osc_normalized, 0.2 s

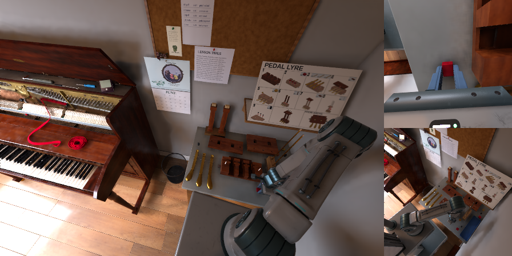R 369 -161 20, -1 0 -100, 100 6 -1, 22. Base. Camera -2 172 920, 62 18 -76, 28 -96 0

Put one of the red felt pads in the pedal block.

[0.000, 0.002, 0.056, 0.000, 0.000, 0.000, 0.65, 0.000, 0.000, 0.000]
